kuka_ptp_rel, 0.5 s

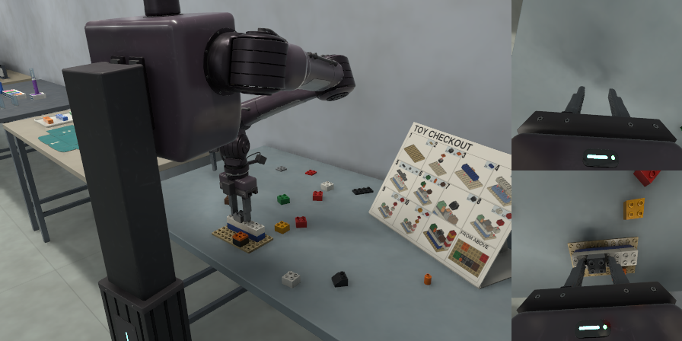R joints 76 0 -115 102 -68 -18 19, 276 44 63, 0 -1 -100, -13 -99 1, 44. L joints 85 42 -126 66 -52 12 -45, 538 369 51, 0 -1 -100, 29 -96 1, 44. Torso joints 871. Base. Camera -574 -754 658, 70 61 -37, 63 -77 -7

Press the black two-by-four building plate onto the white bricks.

R: PTP_REL {A1 4.80, A2 5.49, A3 3.97, A4 5.34, A5 -3.36, A6 3.59, A7 0.31}
L: PTP_REL {A1 0.00, A2 -0.09, A3 0.01, A4 -0.04, A5 -0.05, A6 0.00, A7 0.04}
